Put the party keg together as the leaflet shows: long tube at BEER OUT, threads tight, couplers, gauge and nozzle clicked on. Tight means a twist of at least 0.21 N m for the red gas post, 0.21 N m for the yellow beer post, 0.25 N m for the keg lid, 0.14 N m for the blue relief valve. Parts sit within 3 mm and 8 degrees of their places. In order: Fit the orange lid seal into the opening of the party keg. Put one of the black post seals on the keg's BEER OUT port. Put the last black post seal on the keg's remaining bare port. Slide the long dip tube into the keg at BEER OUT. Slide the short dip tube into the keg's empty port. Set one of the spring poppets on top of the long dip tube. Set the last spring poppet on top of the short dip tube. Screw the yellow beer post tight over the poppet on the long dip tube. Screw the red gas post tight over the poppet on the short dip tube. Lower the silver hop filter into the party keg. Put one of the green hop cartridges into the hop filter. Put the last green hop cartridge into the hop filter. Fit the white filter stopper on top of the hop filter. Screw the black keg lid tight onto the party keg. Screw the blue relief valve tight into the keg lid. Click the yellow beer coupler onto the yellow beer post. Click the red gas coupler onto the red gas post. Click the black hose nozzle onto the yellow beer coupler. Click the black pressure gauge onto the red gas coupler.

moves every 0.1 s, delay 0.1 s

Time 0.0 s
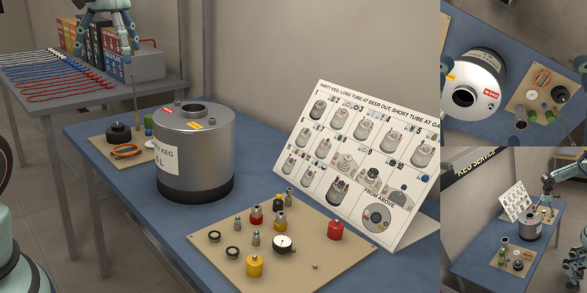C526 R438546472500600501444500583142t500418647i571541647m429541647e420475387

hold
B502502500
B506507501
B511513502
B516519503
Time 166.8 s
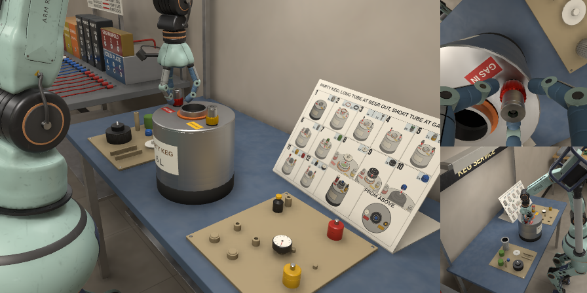C526 R470583499501600501542499591040t500472646i524514647m476514646e429476436

R500500500500445500500
R500500500500445500500
R500500500500445500500
R500500500500445500500
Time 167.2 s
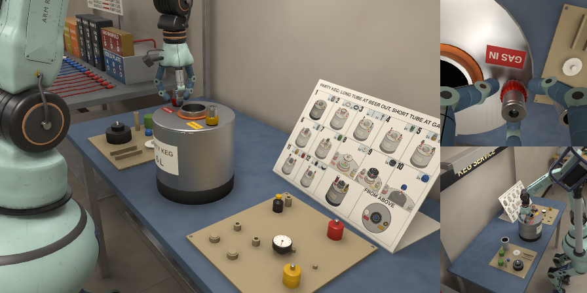C526 R471583499500600501461499592040t500472646i524514647m476514646e429476436

R500500500500445499500
R500500500500445499500
R499500500500449500500
R500500500500469500500
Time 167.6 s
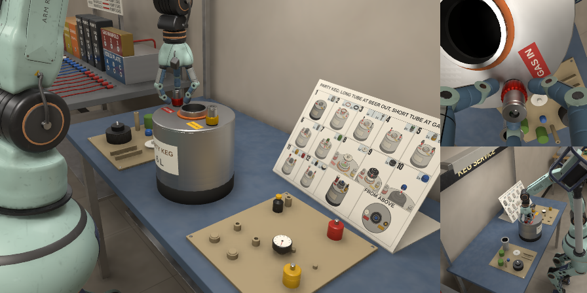C526 R471583499501600501405500533040t500472646i524514647m476514646e429476436

R500500500500489500500
hold
hold
Rt500504500i496497500m504498500
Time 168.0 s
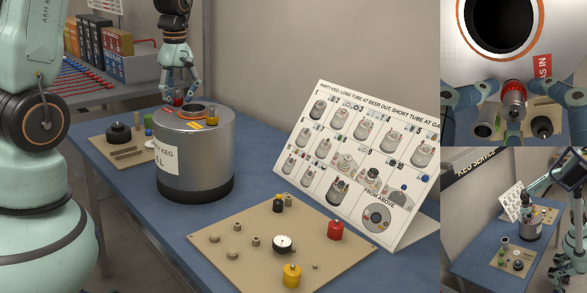C526 R470583499500600501400500505040t500472646i524514647m476514646e429476436

hold
Rt500504500i496497500m504498500
Rt500504500i495498500m504498500
Rt500504500i495498500m504498500
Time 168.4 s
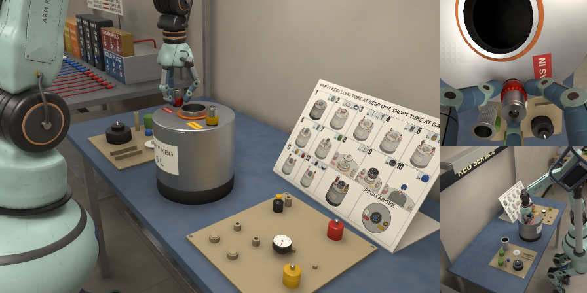C526 R470583499500600501400500505031t500477646i520511647m479512646e429476436

Rt500504500i499500500m504498500
Rt500500501i498499499m500499500
Rt500505498i492495496m506496497
Rt500509496i487492494m511493495
Ri487493494m511493495
R500500500500504500500m511494495
R500500500500522500500
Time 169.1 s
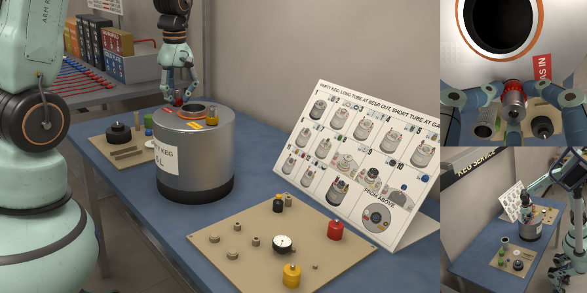C526 R470583499500600501400500505025t500479646i518510647m482510646e429476436

R500500500500542500500
R500500500500551500500t500509496i487493494m511493494
R500500500500553500500t500510495i485492492m513492493
R500500500500554500500t500512495i484491492m514491493
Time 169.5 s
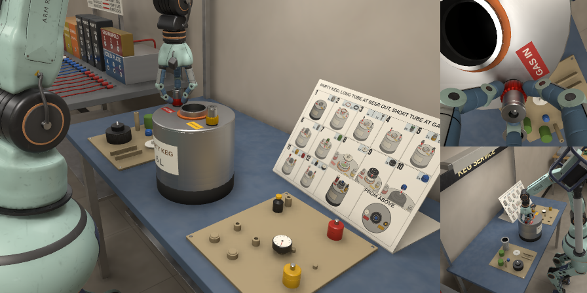C526 R470583499501600501416500555025t500479646i518510647m483511646e429476436

R500500500500554500500t500512494i483491491m515491492
R500499500500553501500
R500499500500553501500
R500500500500553500500
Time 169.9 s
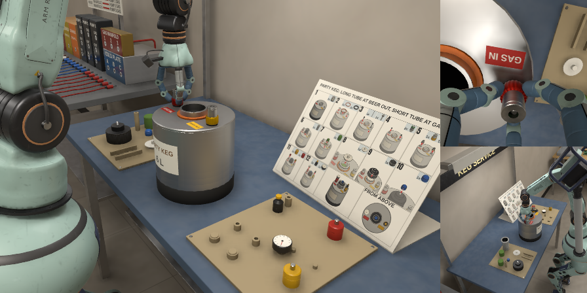C526 R470583499500600501482499598025t500479646i518510646m483510646e429476436

R500500500500553500500
R500499500500553500500
R500499500500553500500
R500500500500552500500
